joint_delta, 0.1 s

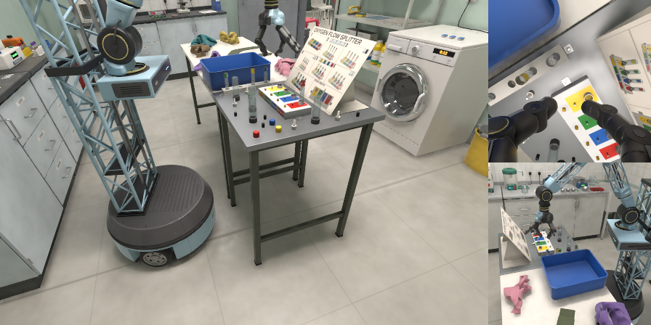R joints -2 26 17 105 -10 50 41, 670 169 988, 1 0 -100, 96 -29 1, 31, tips 0 -28 176, 30 123 158, 0 26 178, -30 123 158. Torso joints 455. Base. Camera 518 -1096 1290, -1 80 -60, 100 -3 -5

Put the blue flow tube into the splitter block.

R458518501512493477539499t500500500i500501499m500501500r500501499 B500500500
